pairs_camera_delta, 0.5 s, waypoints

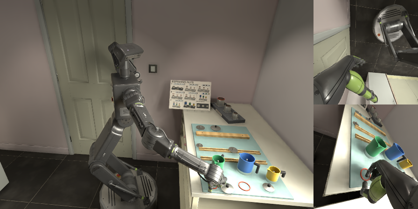R 279 423 924, -2 90 43, 57 -34 75, 5, tips 18 33 106, 18 62 107, 6 44 74, -10 40 66, -22 39 59. L -313 -91 1661, -76 50 -41, -12 -73 -67, 96, tips 15 12 123, 21 -106 124, 4 -106 125, -13 -107 122, -28 -104 102. Base. Camera 785, 2 -91 -42

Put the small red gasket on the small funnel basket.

R: position x=+0 y=+8 z=+4 rotation rx=+0.0 ry=+0.0 rz=+0.0 grip=-5 thumb thumb_x=+0 thumb_y=+5 thumb_z=+0 index index_x=+0 index_y=-4 index_z=+0 middle middle_x=+0 middle_y=+0 middle_z=+0 ring ring_x=+0 ring_y=+0 ring_z=+0 little little_x=+0 little_y=+0 little_z=+0 | L: position x=+0 y=+0 z=+0 | base forward=+0 left=+0 turn_left=+0.0
